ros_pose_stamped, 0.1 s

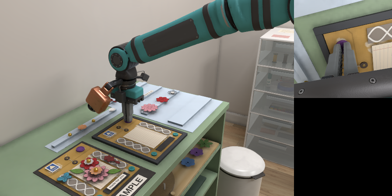R 704 -104 14, 0 0 -100, -98 19 0, 5. Camera 290 671 494, 36 -83 -42, -92 -39 -2
pose: {position: {x: 0.7045, y: -0.1041, z: 0.0139}, orientation: {x: -0.636, y: 0.772, z: 0.001, w: 0.001}}
gripper: {position: 0.0051}

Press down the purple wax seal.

pose: {position: {x: 0.7042, y: -0.1041, z: 0.0149}, orientation: {x: -0.636, y: 0.772, z: 0.000, w: 0.002}}
gripper: {position: 0.0076}
